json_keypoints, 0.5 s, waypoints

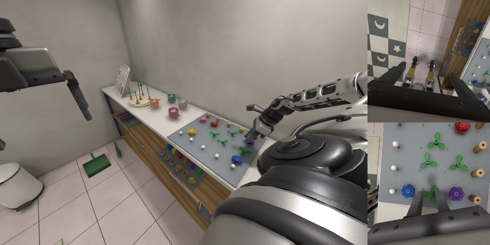R 200 -598 98, 33 11 -94, 30 -95 0, 30. L 404 -14 373, 0 0 -100, 0 -100 0, 110. Base. Head -45 35. Camera 102 -62 505, 58 -58 -57, -71 -71 0
{"right": {"points": [159.9, -610.6, 210.6, 192.1, -574.0, 98.2, 207.1, -621.6, 98.1]}, "left": {"points": [403.6, -13.7, 492.7, 403.6, -78.7, 372.8, 403.4, 51.3, 372.7]}, "base": [0.0, 0.0, 0.000], "head": [-0.785, 0.609]}

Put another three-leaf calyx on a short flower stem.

{"right": {"points": [147.3, -609.9, 171.6, 179.6, -574.5, 58.8, 193.8, -622.4, 58.9]}, "left": {"points": [403.6, -13.7, 492.7, 403.7, -78.7, 372.7, 403.5, 51.3, 372.7]}}
